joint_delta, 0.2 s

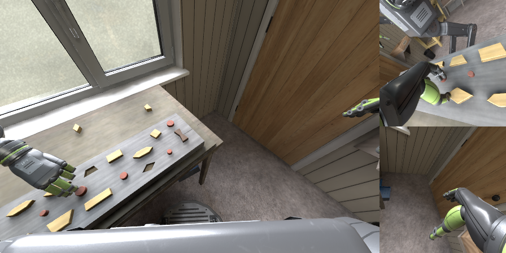R joints 114 113 -75 126 -89 91 -159, 277 -470 250, 1 0 -100, 99 -16 1, 96, tips 15 -12 123, 21 106 124, 4 106 125, -13 107 122, -28 104 102. L joints 109 102 -113 115 124 -97 -103, 216 387 81, -3 -6 -100, 47 88 -7, 40, tips 15 -19 124, 24 -74 125, 6 -74 126, -10 -40 66, -22 -39 59. Torso joints 331. Base. Head -2 51. Camera 94 -3 514, 63 -3 -78, -4 -100 0

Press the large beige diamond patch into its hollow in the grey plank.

R500498500500499500501500 L493497490495496511489501t500500500i500499500m500500500r500500500l501500500 B500500500
